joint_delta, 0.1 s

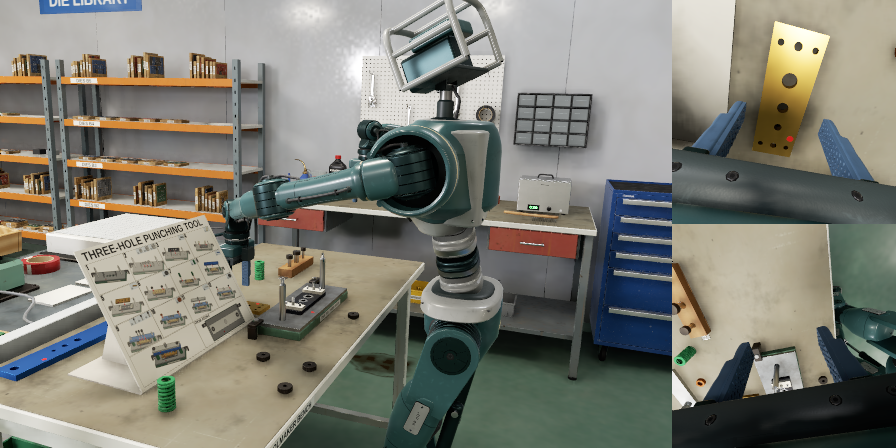R joints 107 85 -96 132 -82 97 -43, 309 -330 268, 0 0 -100, -100 -1 0, 68. L joints 76 2 -96 47 -96 76 45, 561 22 61, -1 0 -100, -3 -100 0, 78. Torso joints 471. Base. Camera -210 1334 561, 34 -92 -21, -94 -35 2

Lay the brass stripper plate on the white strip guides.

R500500500500500500501500 L481490494475492480489500
